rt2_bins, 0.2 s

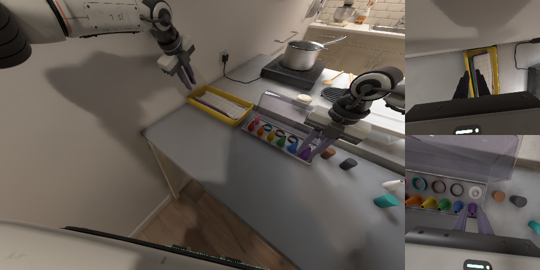R 483 -301 25, 0 1 -100, -50 -87 0, 25. L 678 159 141, 39 -19 -90, 77 -46 44, 20. Base. Head 10 48. Camera 147 14 425, 66 12 -74, 17 -98 0

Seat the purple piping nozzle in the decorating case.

0 129 127 128 128 128 128 176 128 128 128 128 128 128 215 128 128 128 128 128
